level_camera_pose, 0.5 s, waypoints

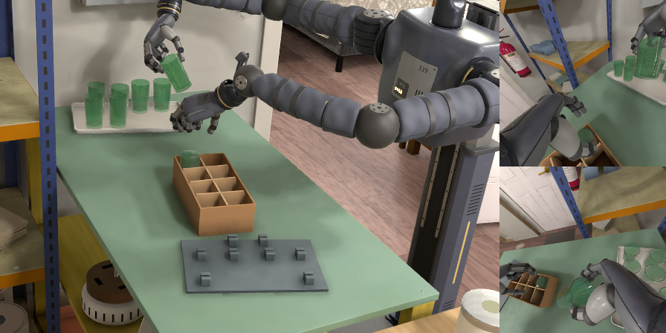R -143 736 1956, 52 61 -59, -85 45 -29, 45, tips 15 16 124, 24 76 125, 6 75 125, -10 43 55, -22 42 51. L -57 810 1729, -6 92 40, 100 6 1, 56, tips 15 -11 124, 24 -82 125, 6 -82 125, -10 -40 63, -22 -40 58. Base. Camera 1771, 4 46 89, 100 -9 0
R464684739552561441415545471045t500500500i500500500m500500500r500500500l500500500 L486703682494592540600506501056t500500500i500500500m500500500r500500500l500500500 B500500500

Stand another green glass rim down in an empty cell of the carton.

R472681727557529423427561469030t502521496i499488498m500489497l501499501 L488696685484572568598504519056i500499500r500500503l501501502 B500500501
